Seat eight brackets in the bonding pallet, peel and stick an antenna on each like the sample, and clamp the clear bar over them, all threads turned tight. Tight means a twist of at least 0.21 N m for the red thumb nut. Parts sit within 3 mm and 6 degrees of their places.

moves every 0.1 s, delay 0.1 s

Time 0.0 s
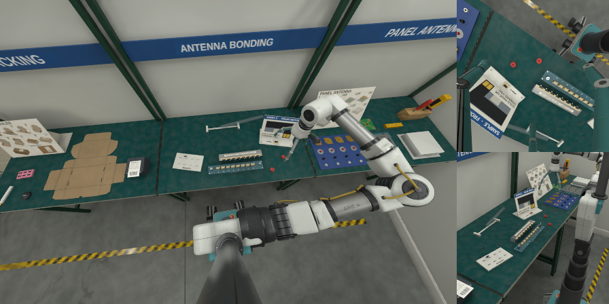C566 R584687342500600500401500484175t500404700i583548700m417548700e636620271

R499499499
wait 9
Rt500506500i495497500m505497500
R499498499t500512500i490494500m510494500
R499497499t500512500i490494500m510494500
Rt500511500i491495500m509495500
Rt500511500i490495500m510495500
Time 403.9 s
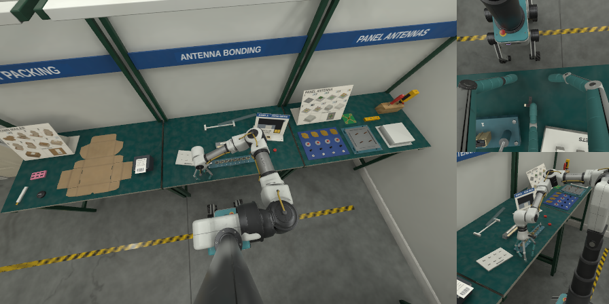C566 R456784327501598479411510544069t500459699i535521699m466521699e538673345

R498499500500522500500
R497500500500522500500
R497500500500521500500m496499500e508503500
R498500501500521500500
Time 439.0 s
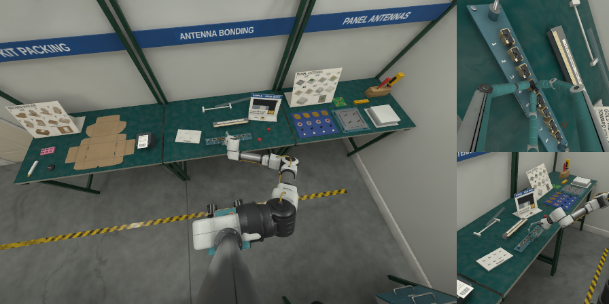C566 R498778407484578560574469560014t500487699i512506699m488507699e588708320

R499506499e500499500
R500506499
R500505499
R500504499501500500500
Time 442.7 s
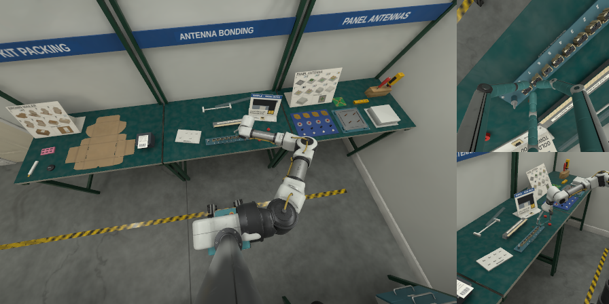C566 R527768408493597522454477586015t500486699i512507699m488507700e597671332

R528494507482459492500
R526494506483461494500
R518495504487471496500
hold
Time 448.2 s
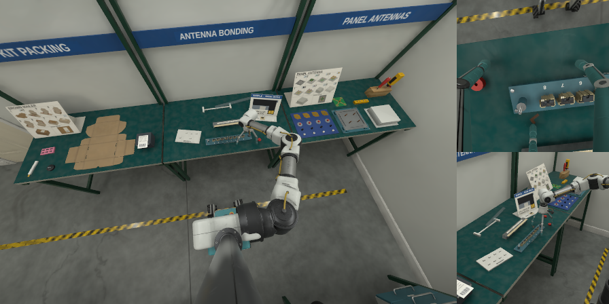C566 R540784409500600495412503548175t500404699i584548700m417549699e582676338

hold
hold
hold
hold
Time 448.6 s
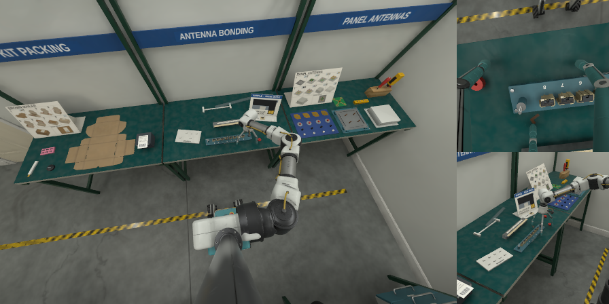C566 R540784409500600495412503548175t500404699i584548700m417549699e582676338

hold
hold
R499496499
R499493499
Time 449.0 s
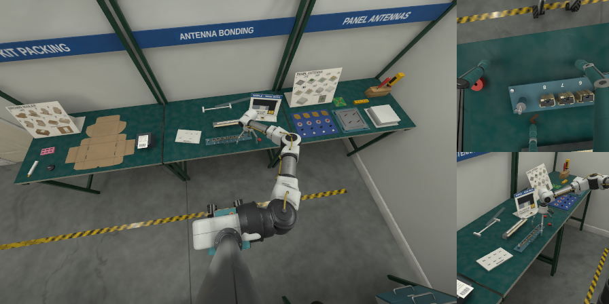C566 R540784409500600495412503548175t500404699i584548700m417549699e582676338

R499490499
R499488498
R499487498
R499487498
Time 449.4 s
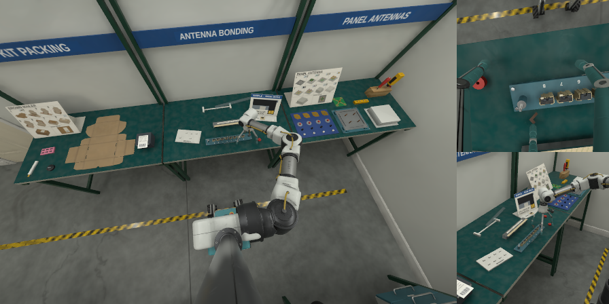C566 R540782409500600495412503548175t500404699i584548700m417549699e583675338

R499487499
R500487499
R500488499
R499491499
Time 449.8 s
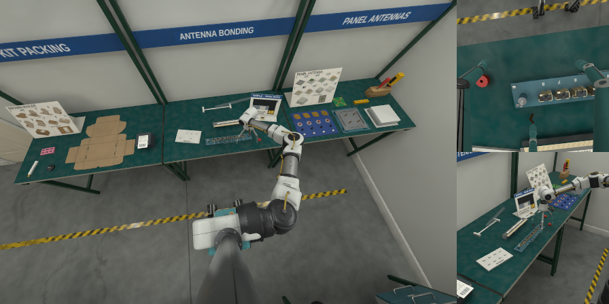C566 R540778409500600495412503548175t500404699i584548700m417549699e584673338

R499494499
hold
hold
hold
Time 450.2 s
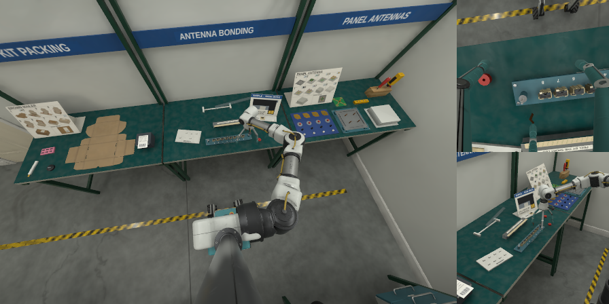C566 R540776409500600495412503548175t500404699i584548700m417549699e584672338

hold
R499498497
R500498496 B502500500
R500498495 B503500500
R500499494 B505500500
R500499492 B506500500
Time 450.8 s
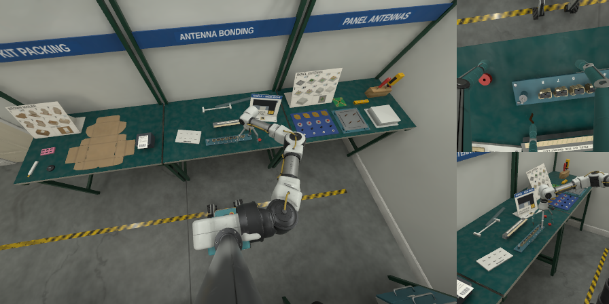C566 R540776408500600495412503548175t500404699i584548700m417549699e585672337

R500499490e506497498 B507500500
R501499489 B508500500
R501498488 B509500500
R502499486 B510500500
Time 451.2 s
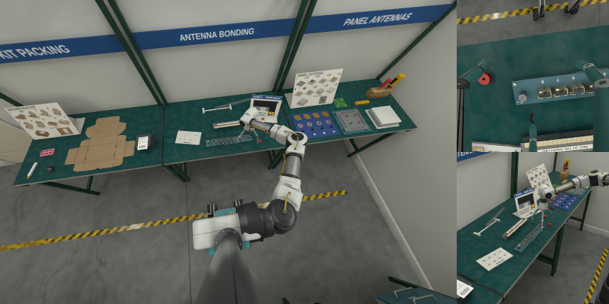C566 R540776406500600495412503548175t500404699i584548700m417549699e587671337

R501499485 B511500500
R502499484 B512500500
R502499483 B513500500
R502499481 B514500500
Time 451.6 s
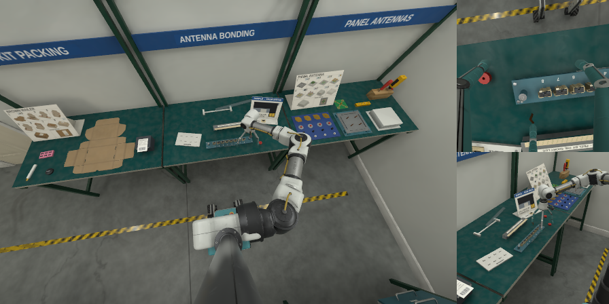C566 R541776401500600495412503548175t500404699i584548700m417549699e591671335

R502498480 B515500500
R502498479 B516500500
R502498479 B516500500
R503499478 B516500500
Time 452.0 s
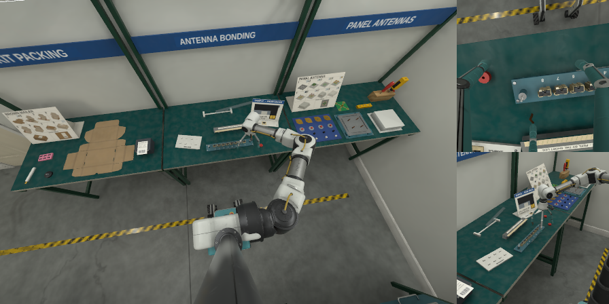C566 R542776396500600495412503548175t500404699i584548700m417549699e596670332

R503499477 B517500500
R503499476 B518500500
R502499476e515495491 B518500499
R503499476e514497491 B517500500
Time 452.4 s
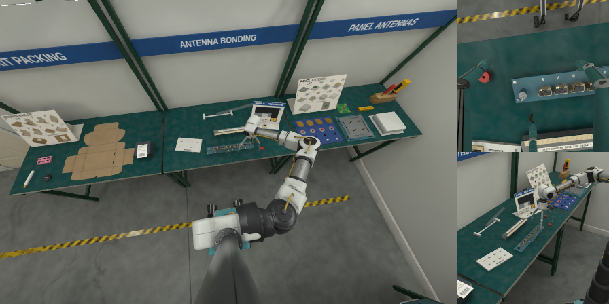C566 R543776389500600495412503548175t500404699i584548700m417549699e600670329

R503498476e515496490 B517500500
R503498476 B518500500
R503499476 B518500500
R502499477 B518500500
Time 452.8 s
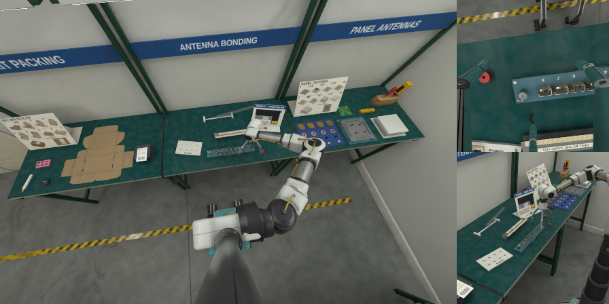C566 R544776382501600495412503548175t500404699i584548700m417549699e605669326

R502499476 B517500500
R502498477 B517500500
R503499477 B516500500
R503499478 B516500500
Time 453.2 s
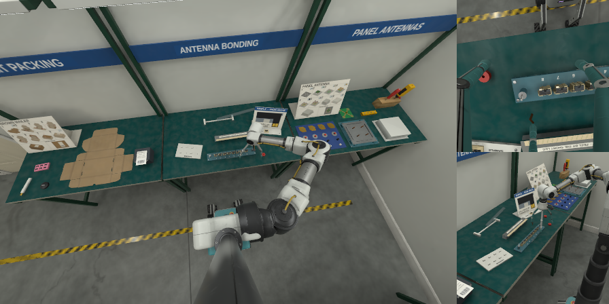C566 R545776375500600495412503548175t500404699i584548700m417549699e609668323

R503499479 B515500500
R502498480 B514500500
R502498481 B513500500
R502498482 B512500500
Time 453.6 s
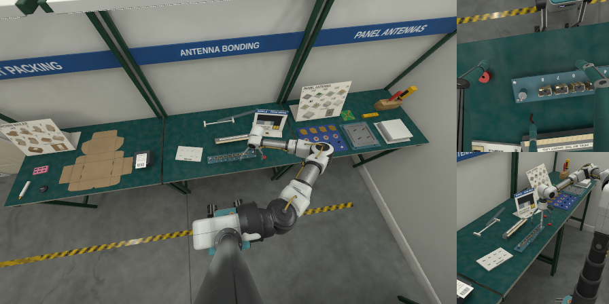C566 R546776369500600495412503548175t500404699i584548700m417549699e613669320

R501499483 B512500500
R501499485 B511500500
R501499486 B510500500
R501499488 B508500500
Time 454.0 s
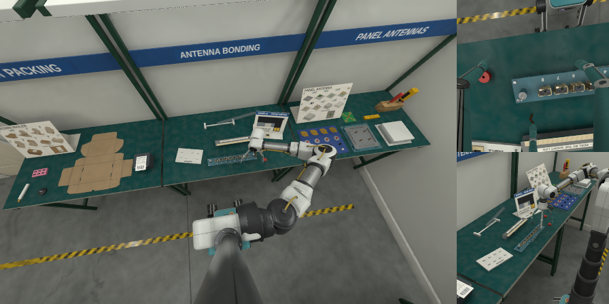C566 R547776364500600495412503548175t500404699i584548700m417549699e615669318

R501499488 B507500500
R501499490 B506500500
R500499492 B505500500
R500499494 B503500500
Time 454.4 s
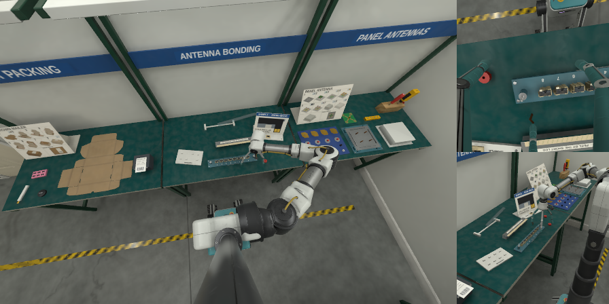C566 R547776361500600495412503548175t500404699i584548700m417549699e617669317

R500498495e502495499 B502500500
Re502496499
R499498498
hold
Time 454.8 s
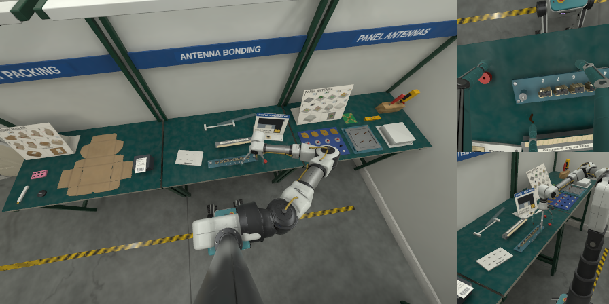C566 R547776360500600495412503548175t500404699i584548700m417549699e617668316

hold
R491497498501510500500
R482494498501520500500
R475492500501528500500
R472492504501532500500
